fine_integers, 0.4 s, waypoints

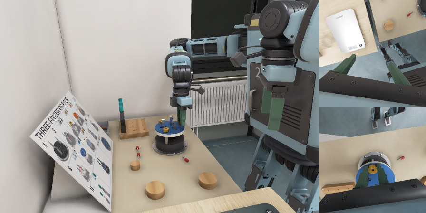R 346 -210 112, -1 -1 -100, 1 100 -1, 24. L 291 194 282, 0 0 -100, -57 -82 0, 94. Base. Camera 663 553 473, -26 -91 -33, -96 29 -4
34575,-20996,11221,-93,-31327,126,2387,29059,19367,28204,-29967,9337,-42,9436,0,0,0

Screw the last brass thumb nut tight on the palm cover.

34749,-20952,11262,-14317,-27978,51,1762,29057,19342,28170,-30045,9339,140,9436,45,-56,3
